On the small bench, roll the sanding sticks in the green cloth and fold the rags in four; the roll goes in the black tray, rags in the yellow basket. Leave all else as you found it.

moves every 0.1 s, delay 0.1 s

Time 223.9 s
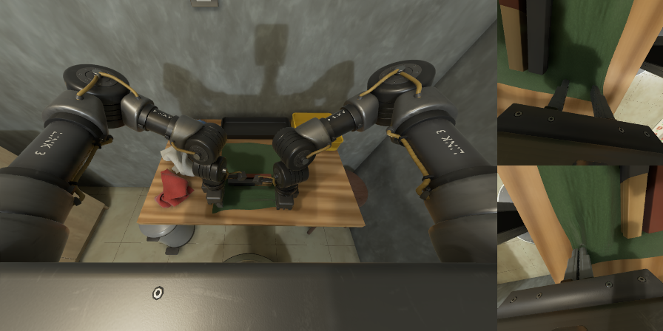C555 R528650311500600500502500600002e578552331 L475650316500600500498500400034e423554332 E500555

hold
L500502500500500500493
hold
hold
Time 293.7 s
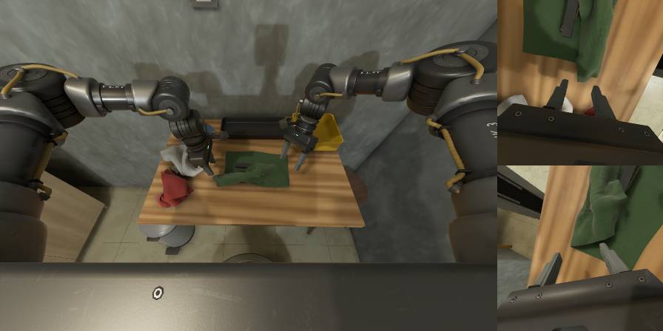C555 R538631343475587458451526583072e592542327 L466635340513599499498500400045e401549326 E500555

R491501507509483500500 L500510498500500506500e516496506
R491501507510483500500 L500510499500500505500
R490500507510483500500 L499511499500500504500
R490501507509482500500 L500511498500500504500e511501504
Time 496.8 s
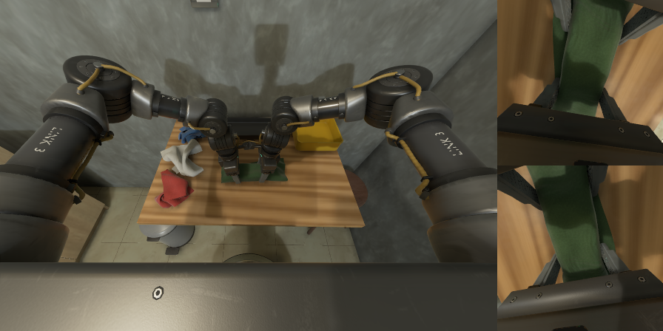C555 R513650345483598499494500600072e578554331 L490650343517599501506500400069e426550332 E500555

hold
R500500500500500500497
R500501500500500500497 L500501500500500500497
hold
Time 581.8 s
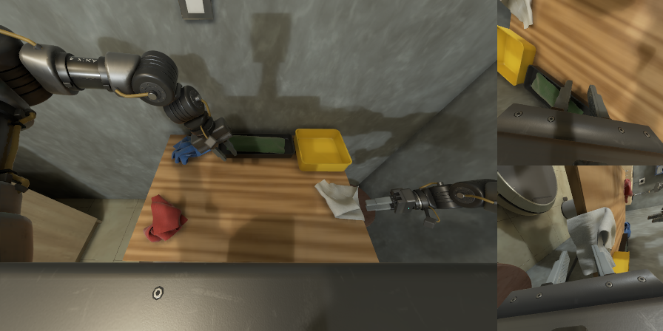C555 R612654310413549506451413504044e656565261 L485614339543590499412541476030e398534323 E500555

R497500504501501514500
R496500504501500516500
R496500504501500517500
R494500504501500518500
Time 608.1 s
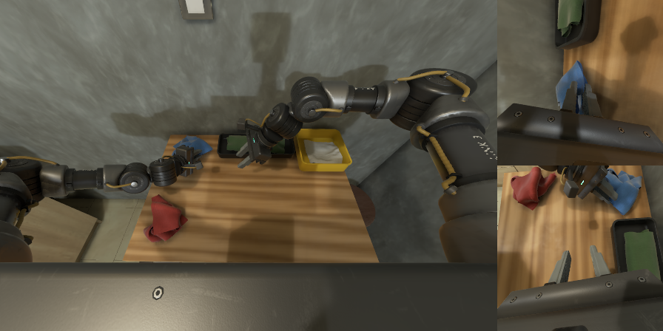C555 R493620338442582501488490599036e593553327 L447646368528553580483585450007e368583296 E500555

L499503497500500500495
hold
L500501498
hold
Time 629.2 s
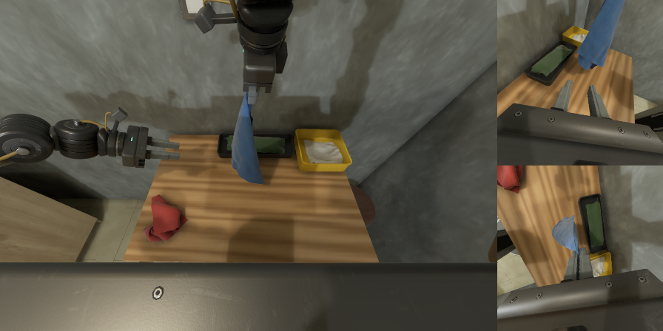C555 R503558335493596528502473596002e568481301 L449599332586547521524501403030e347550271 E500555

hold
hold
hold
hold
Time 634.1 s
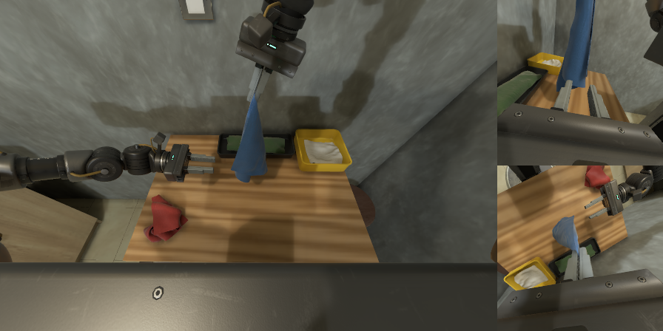C555 R503558335471596499407472524002e581487305 L475608325599511498498501400030e359568291 E500555

hold
L501500500
hold
hold
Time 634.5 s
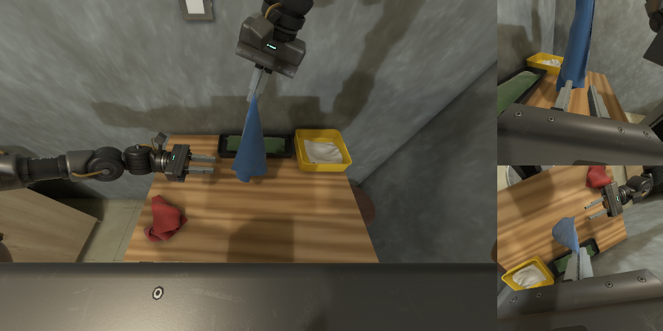C555 R503558335471596500407472522002e581487305 L475608325599511498498500400030e359568291 E500555

hold
hold
hold
hold
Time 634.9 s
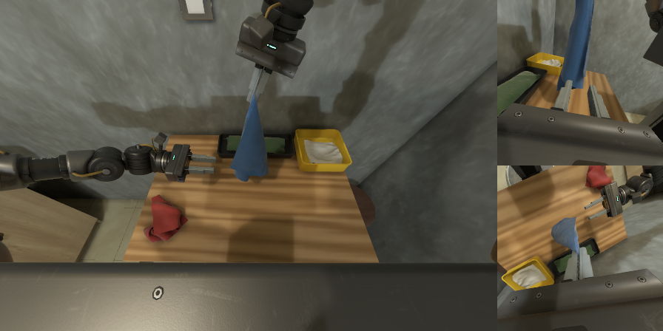C555 R503558335471596500407472522002e581487305 L475608325599511498498500400030e360569292 E500555

hold
L504500499500501499492
L509499498500502498500
L515499497500503498500
L519499497500503498500
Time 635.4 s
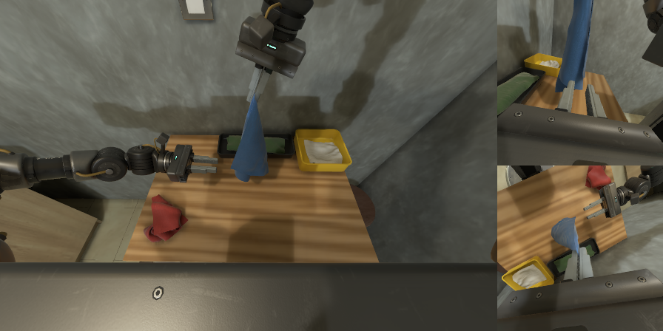C555 R503558335471596500407472522002e581487305 L478608325600509496496500400022e361570294 E500555

L522499497500503498500
L521500497
L520500497
R500500500 L517500498
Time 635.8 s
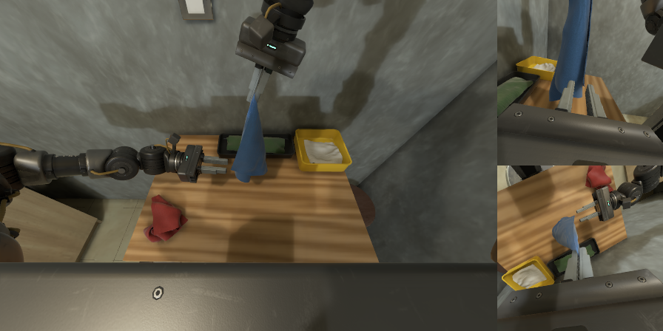C555 R503558335471596500407472522002e581487305 L485608324600507493493500400022e365572298 E500555

L512500499
L508500500
hold
hold
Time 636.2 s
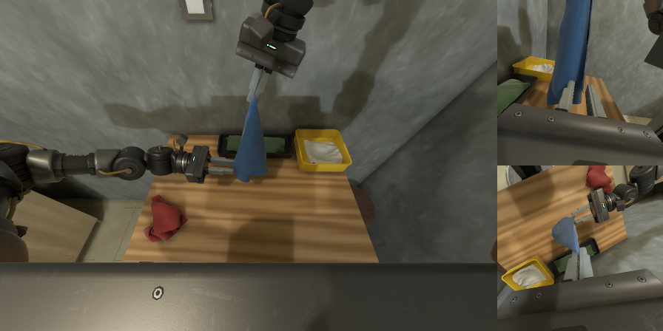C555 R503558335471596500407472522002e581487305 L490607323600507493493500400022e368574300 E500555

hold
L500500499500500500490
Le501497502
hold
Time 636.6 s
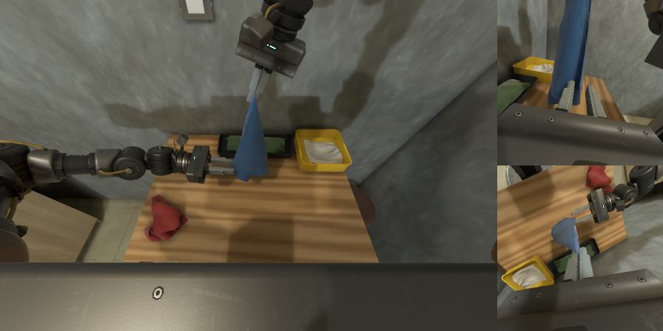C555 R503558335471596500407472522002e581487305 L490608323600507493493500400016e369574301 E500555

L500499500
hold
L500500500500500500495
L500500500
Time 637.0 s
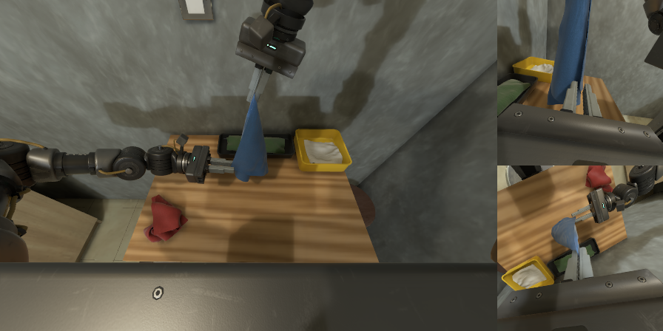C555 R503558335471596500407472522002e581487305 L490607323600507493493500400006e369573301 E500555

L500500500500500500495
hold
hold
hold
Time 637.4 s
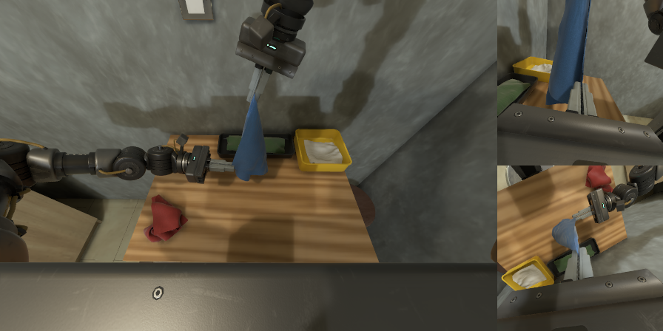C555 R503558335471596500407472522002e581487305 L490607323600507493493500400002e369573301 E500555

hold
hold
hold
hold
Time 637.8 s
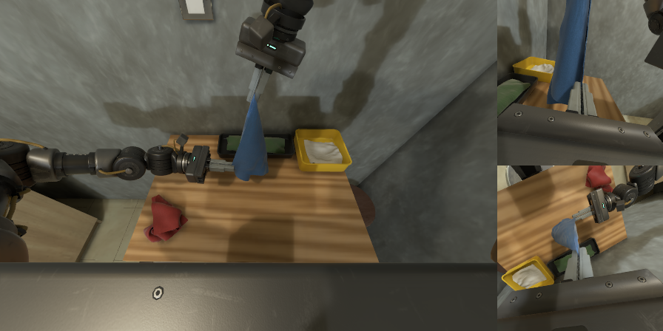C555 R503558335471596500407472522002e581487305 L490607323600507493493500400002e369573301 E500555

hold
hold
hold
hold
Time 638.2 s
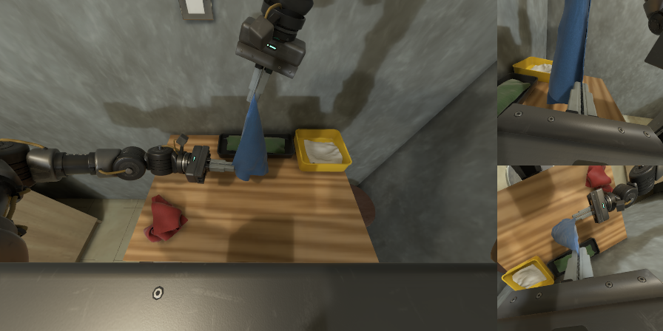C555 R503558335471596500407472522002e581487305 L490607323600507493493500400002e369573301 E500555

hold
hold
hold
hold
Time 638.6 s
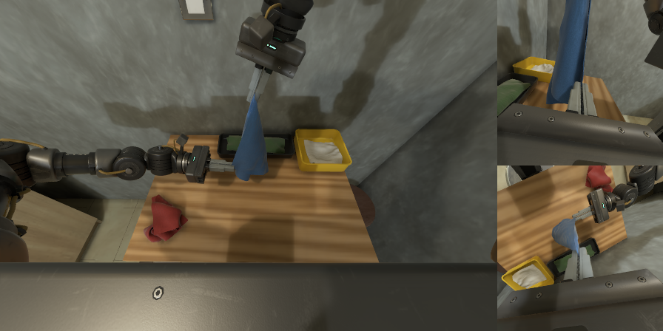C555 R503558335471596500407472522002e581487305 L490608323600507493493500400002e369573301 E500555

hold
hold
hold
hold
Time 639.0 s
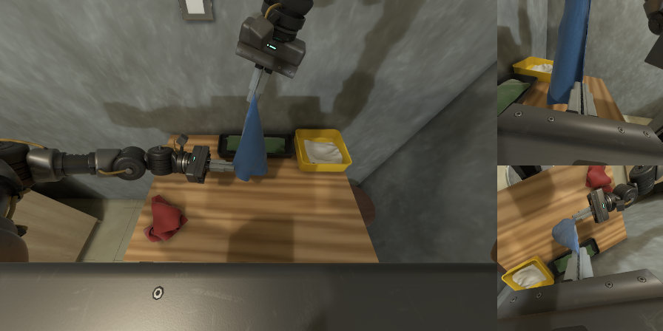C555 R503558335471596500407472522002e581487305 L490607323600507493493500400002e369573301 E500555

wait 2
R504501499499502499500 L501498500500501502500
R509502499498505498500 L502496500500501504500
R517505498497509497500e507498496 L504491501499501508500
R523507497496512496500 L505488502498501512500
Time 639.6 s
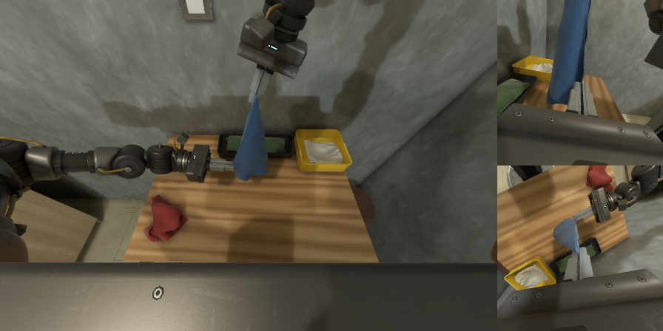C555 R504558335472596499407473525002e582487305 L490607323599509492492500400002e369572302 E500555

R527508496495515495500 L507486502498501514500
R529508496494516494500 L507485502498501515500
R529509496494517494500 L506485502498501516500
R529509497494516494500 L505485502498502516500
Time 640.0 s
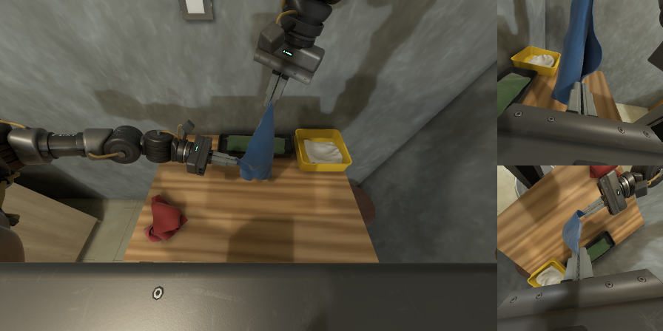C555 R514561333478597498412481544002e587487304 L492602324596526491492496400002e370561306 E500555

R529509496495516494500 L505485502498502515500
R530509496495516494500 L506485502498502515500
R531509496495517494500 L507485502498501515500e521459514
R532509496494517494500 L509486502498501515500e524459514
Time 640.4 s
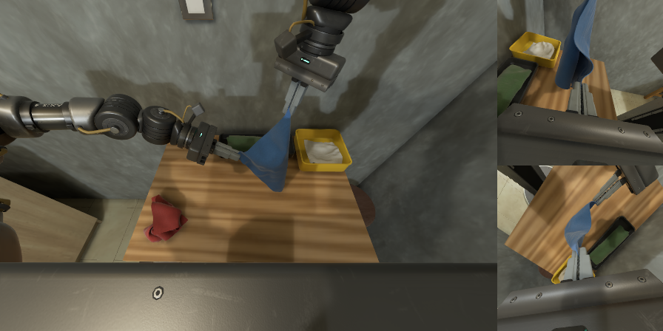C555 R527565332485599495425492566002e594489303 L495595325587547488491491401002e378543312 E500555

R533509496494516495500 L511487502498501515500
R535510496494516495500e517504495 L513487502498502516500
R537511497495517494500e518503494 L517487503498502516500
R540511498495517494500 L521488503498501515500
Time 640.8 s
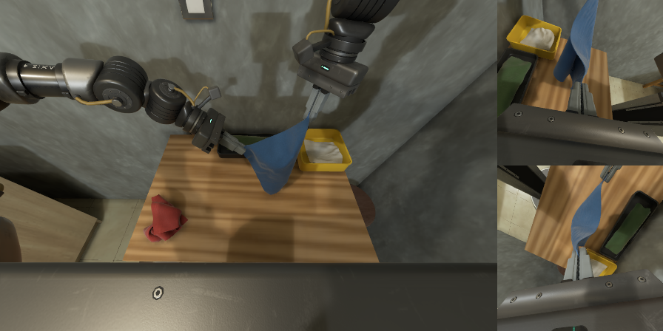C555 R538568330490599490439502579002e599490302 L498590326577562485492487401002e386532316 E500555

R542511498495515494500 L524491503498501514500
R543511499495514495500 L527493503498501513500
R542511499495513495500 L530495504498501512500
R542511500496512496500e519506492 L533497504499501511500
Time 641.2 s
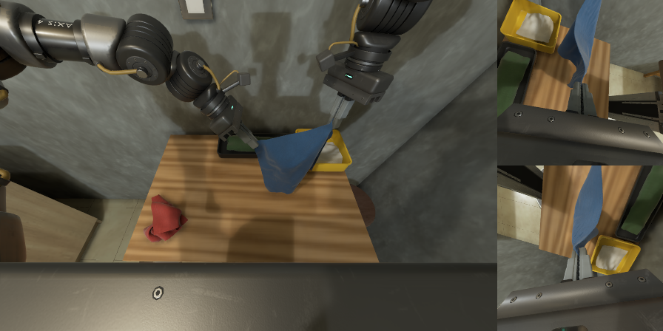C555 R557573330495599484460512591002e609494299 L509586327561577482493482402002e409518322 E500555

R542511501497510496500e515499489 L535499503499501510500
R542510501497510496500e514498488 L536499503499501509500
R542510501497510496500e514502491 L535499503499501508500
R542510501497510497500e515507493 L535499504499500509500
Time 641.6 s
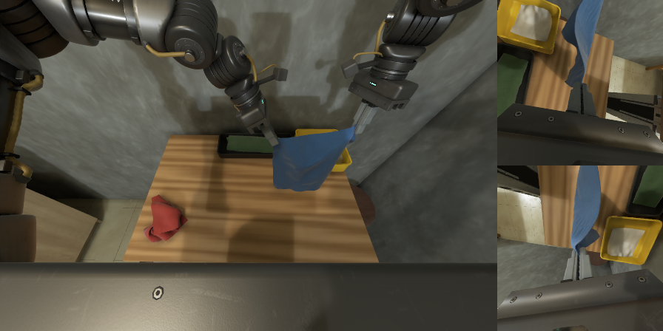C555 R571577330497598480473518595002e614494296 L521586329551583480494480402002e425514324 E500555

R542511502497510496500e514508494 L535499504499500509500
R541510501497510496500e512508496 L536500504499501509500
R538509501497509497500e510507497 L533500503499501508500
R534508501497508497500 L529499503499500507500
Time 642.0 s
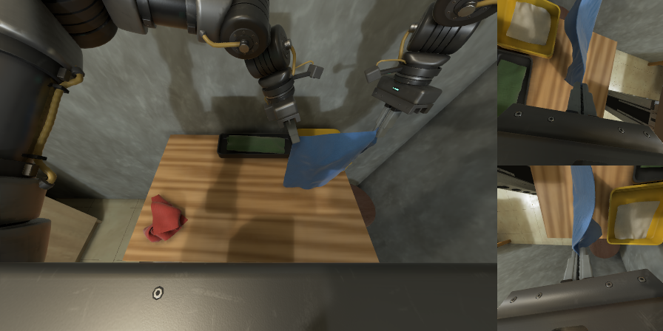C555 R588581330498597477487523597002e619497293 L535585330541589478496478403002e446510323 E500555

R529507501498507497500 L524499502499500506500
R523506500498506497500 L520499502500501505500
R519505500498504498500 L516500502500501504500
R515504500499503499500 L513500501500500503500
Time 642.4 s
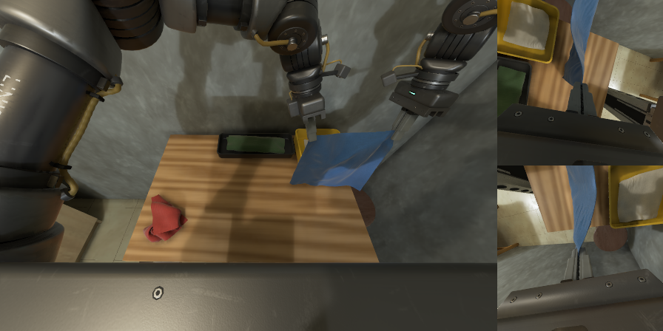C555 R600584330499596473498527596002e622500293 L545585331532592477497476403002e464509318 E500555

R511502501500503499500 L508500501
R506501500500502499500 L505500501500500501500
R502500500
hold
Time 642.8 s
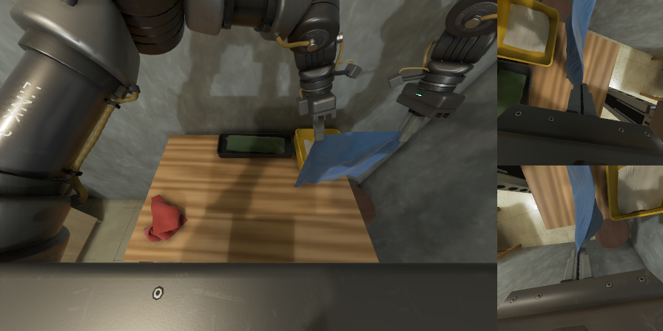C555 R605586331499596472502528596002e624501293 L549585332529593477498476403002e471510315 E500555

hold
hold
hold
hold
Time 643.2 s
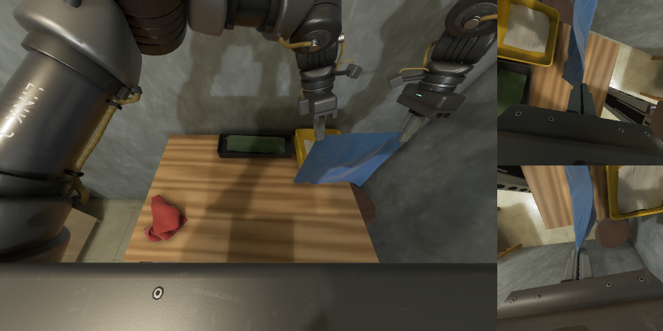C555 R605586331499596472502528596002e624501293 L549585332529593477498476403002e471510315 E500555

hold
hold
hold
hold
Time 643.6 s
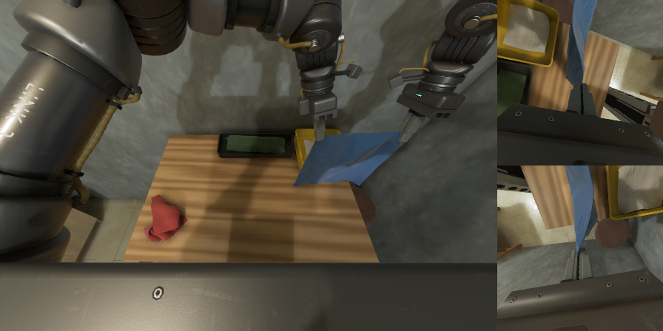C555 R605586331499596472502528596002e624501293 L549585332529593477498476403002e471510315 E500555

hold
hold
hold
hold
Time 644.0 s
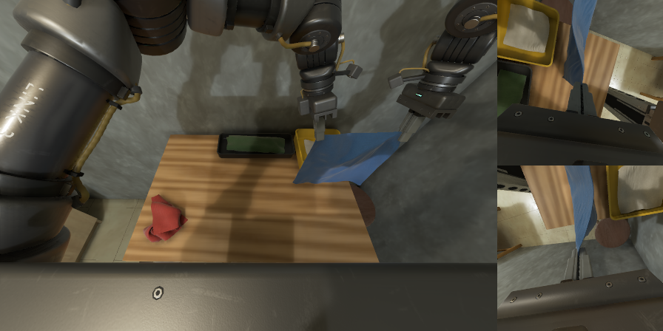C555 R605586331499596472502528596002e624501293 L549585332529593477498476403002e471510315 E500555

hold
hold
hold
hold
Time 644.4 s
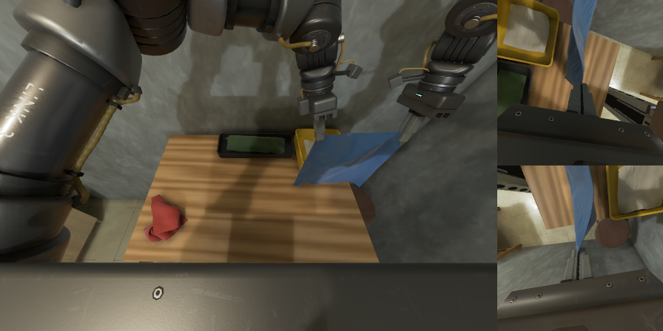C555 R605586331499596472502528596002e624501293 L549585332529593477498476403002e471510315 E500555

hold
hold
hold
hold
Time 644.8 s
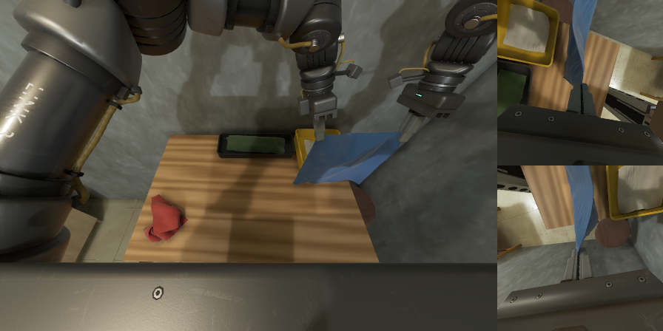C555 R605586331499596472502528596002e624501293 L549585332529593477498476403002e471510315 E500555

hold
hold
hold
hold
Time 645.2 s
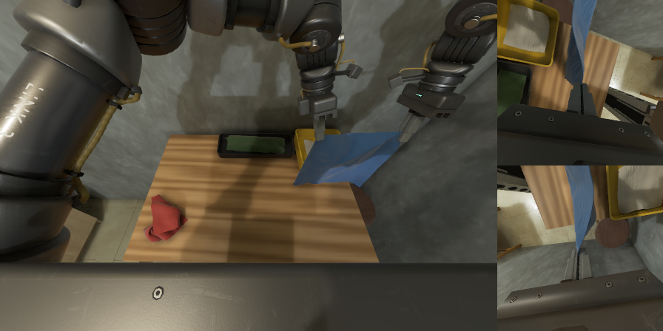C555 R605586331499596472502528596002e624501293 L549585332529593477498476403002e471510315 E500555

R500502502 L497502500
R501506503 L494505500
R502512499 L493512496
R501517493 L493517490
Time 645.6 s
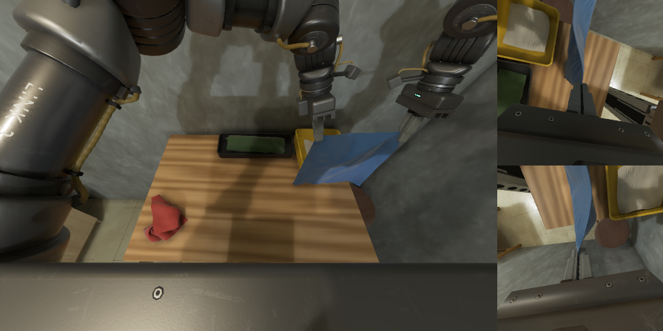C555 R605587331499596472502528596002e623501294 L548586332529593477498476403002e470510316 E500555

R500520485 L496520484
R500520480 L498519480e495506505
R500519478 L499519479
R500519478 L499519479
